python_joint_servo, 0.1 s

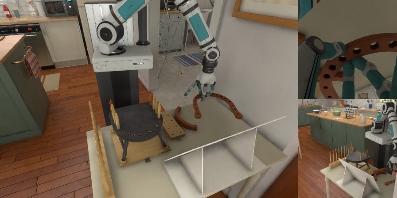R joints -69 43 102 0 35 56, 251 502 131, 0 0 -100, 98 22 0, 15, tips 0 -17 146, 95 -31 142, 7 13 145, -6 12 146, -96 -31 142. Torso joints 712. Base. Camera 996 66 662, -81 12 -58, 15 99 0
arm.servo_j([-1.204, 0.744, 1.782, 0.003, 0.609, 0.982])
arm.gripper.move(0.015)
arm.move_thumb(0.000, -0.017, 0.146)
arm.move_index(0.095, -0.031, 0.142)
arm.move_middle(0.007, 0.013, 0.145)
arm.move_ring(-0.006, 0.012, 0.146)
arm.move_little(-0.096, -0.031, 0.142)
torso.move(0.712)
base.move(0.000, 0.000, 0.000)

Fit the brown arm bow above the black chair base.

arm.servo_j([-1.193, 0.655, 1.813, -0.001, 0.668, 1.200])
arm.gripper.move(0.000)
arm.move_thumb(0.000, 0.009, 0.127)
arm.move_index(0.090, -0.029, 0.145)
arm.move_middle(-0.001, -0.010, 0.130)
arm.move_ring(0.002, -0.011, 0.131)
arm.move_little(-0.093, -0.031, 0.143)
